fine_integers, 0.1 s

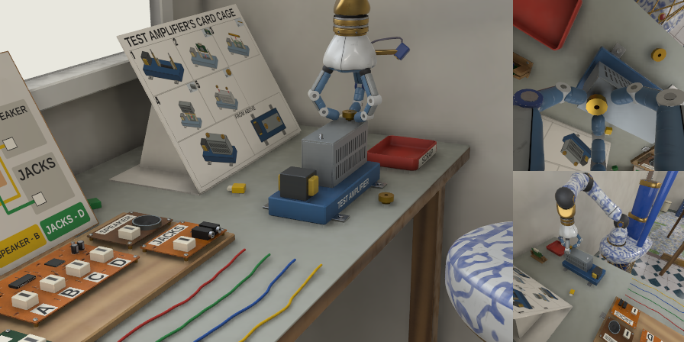R 489 16 113, 1 0 -100, -38 92 -1, 34, tips 0 -25 133, 22 13 132, -22 12 132. Camera -461 1105 503, 70 -64 -32, -68 -73 -2
48892,1645,11327,-6085,30753,-90,3392,0,-2470,13263,2189,1266,13214,-2174,1210,13243

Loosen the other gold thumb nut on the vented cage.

48995,1646,11303,2221,31289,-114,3337,0,-2428,13264,2088,1261,13283,-2161,1193,13232
